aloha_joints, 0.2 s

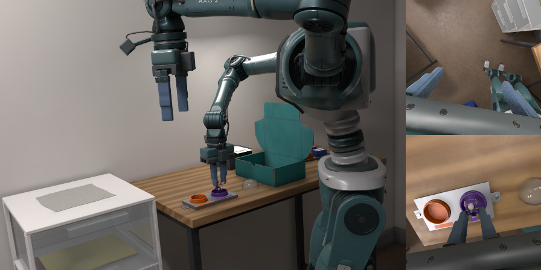R joints 88 32 -121 110 -105 61 -52, 376 -123 61, 1 -1 -100, -71 -70 0, 23. L joints 4 112 8 109 115 -95 21, 347 429 385, 0 0 -100, 0 -100 0, 110. Torso joints 487. Base. Camera 105 1278 501, 21 -96 -19, -98 -20 -8
[0.073, 1.949, 0.148, 1.896, 2.001, -1.651, 0.358, 1.00, 1.528, 0.551, -2.112, 1.919, -1.830, 1.065, -0.904, 0.21, 0.487, 0.000, 0.000, 0.000]

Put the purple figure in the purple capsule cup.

[0.073, 1.949, 0.148, 1.896, 2.001, -1.650, 0.358, 1.00, 1.506, 0.544, -2.119, 1.903, -1.850, 1.051, -0.898, 0.17, 0.487, 0.000, 0.000, 0.000]
